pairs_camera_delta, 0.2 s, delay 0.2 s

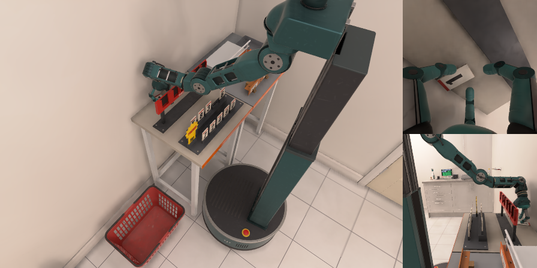R -189 -180 1433, 6 66 75, -30 72 -62, 57, tips 0 -37 142, 32 18 143, -32 18 143. Base. Camera 1086, 3 -59 -81

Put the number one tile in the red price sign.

position x=+2 y=+7 z=+6 rotation rx=-1.0 ry=+1.6 rz=+1.1 grip=+1 thumb thumb_x=+0 thumb_y=+0 thumb_z=+0 index index_x=+0 index_y=+1 index_z=+0 middle middle_x=+0 middle_y=+0 middle_z=+0 | base forward=+0 left=+0 turn_left=+0.0
